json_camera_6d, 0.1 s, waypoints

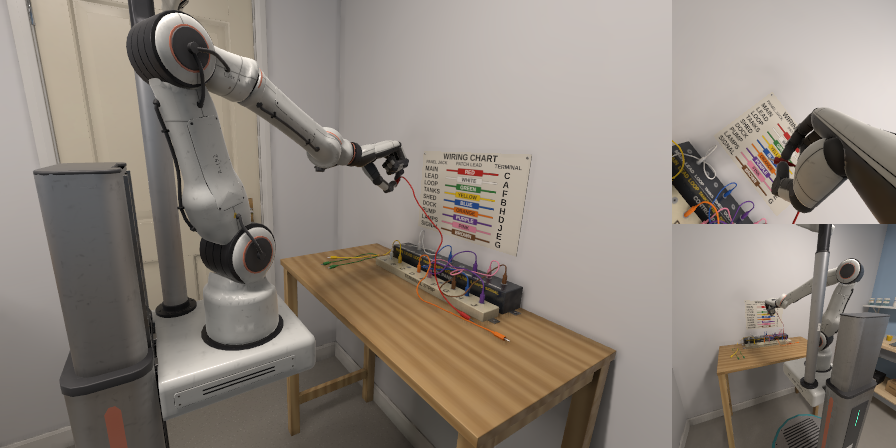R 196 -125 1009, 65 66 37, 52 -74 42, 0, tips 25 53 154, 26 79 156, 9 64 89, -15 61 79, -31 60 72. Base. Camera 472, 1 -97 -24
{"arm": {"position": [0.196, -0.125, 1.009], "rotation": [-0.556, 0.077, 0.828, 0.520, -0.744, 0.419], "gripper": 0.000, "thumb": [0.025, 0.053, 0.154], "index": [0.026, 0.079, 0.156], "middle": [0.009, 0.064, 0.089], "ring": [-0.015, 0.061, 0.079], "little": [-0.031, 0.060, 0.072]}, "base": [0.000, 0.000, 0.000]}

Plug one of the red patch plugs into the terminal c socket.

{"arm": {"position": [0.228, -0.094, 1.065], "rotation": [-0.614, 0.469, 0.634, 0.206, -0.681, 0.703], "gripper": 0.000, "thumb": [0.026, 0.060, 0.151], "index": [0.027, 0.073, 0.152], "middle": [0.009, 0.064, 0.089], "ring": [-0.015, 0.061, 0.079], "little": [-0.031, 0.060, 0.073]}, "base": [0.000, 0.000, 0.000]}
